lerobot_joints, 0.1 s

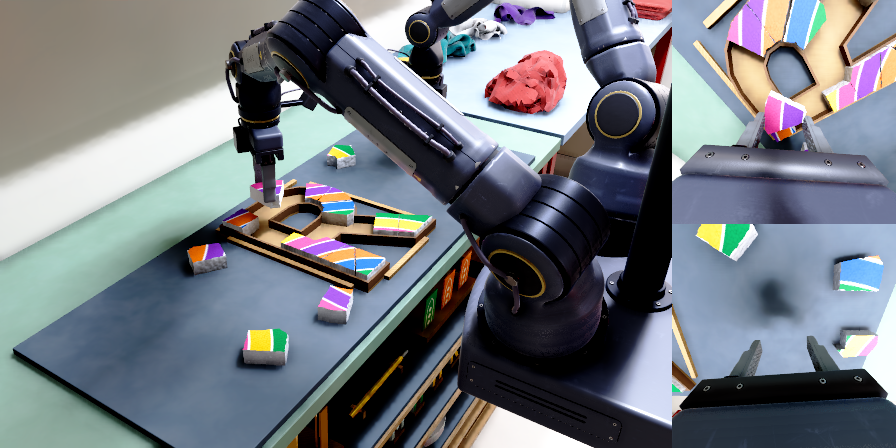R joints 14 33 0 96 -26 49 -3, 479 -325 79, 0 1 -100, 11 -99 -1, 65. L joints -9 59 17 64 -37 69 -92, 587 49 98, 0 0 -100, -79 62 0, 54. Torso joints 527. Base. Camera -104 866 675, 47 -71 -52, -83 -55 -1
{"right_j1.pos": 14.1, "right_j2.pos": 33.3, "right_j3.pos": 0.5, "right_j4.pos": 95.8, "right_j5.pos": -26.0, "right_j6.pos": 48.7, "right_j7.pos": -3.3, "right_grip.pos": 59, "left_j1.pos": -8.7, "left_j2.pos": 59.5, "left_j3.pos": 17.4, "left_j4.pos": 64.4, "left_j5.pos": -36.7, "left_j6.pos": 69.2, "left_j7.pos": -92.4, "left_grip.pos": 49, "t1.pos": 527.0, "forward.pos": 0.0, "left.pos": 0.0, "turn_left.pos": 0.0}

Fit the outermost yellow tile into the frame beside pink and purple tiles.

{"right_j1.pos": 21.6, "right_j2.pos": 33.7, "right_j3.pos": 0.5, "right_j4.pos": 91.0, "right_j5.pos": -24.9, "right_j6.pos": 50.4, "right_j7.pos": -13.5, "right_grip.pos": 59, "left_j1.pos": -13.0, "left_j2.pos": 64.2, "left_j3.pos": 17.3, "left_j4.pos": 58.0, "left_j5.pos": -36.4, "left_j6.pos": 71.0, "left_j7.pos": -90.2, "left_grip.pos": 45, "t1.pos": 526.9, "forward.pos": 0.1, "left.pos": 0.1, "turn_left.pos": 0.0}
